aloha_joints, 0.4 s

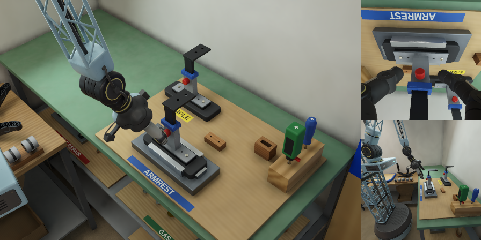R joints 4 27 -2 144 -23 -17 -80, 557 -28 1021, 42 5 -90, -12 99 0, 59, tips 0 -42 175, 30 124 157, 0 40 178, -30 124 157. Torso joints 654. Camera 186 -782 1872, 38 61 -70, 81 -58 -6
[0.077, 0.470, -0.035, 2.508, -0.399, -0.289, -1.388, 0.39, 0.000, -0.042, 0.175, 0.030, 0.124, 0.157, 0.000, 0.040, 0.178, -0.030, 0.124, 0.157, 0.654]

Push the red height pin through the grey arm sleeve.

[0.301, 0.361, 0.215, 2.478, -0.511, 0.005, -1.291, 0.39, 0.000, -0.043, 0.175, 0.030, 0.124, 0.158, 0.000, 0.040, 0.178, -0.030, 0.125, 0.157, 0.653]
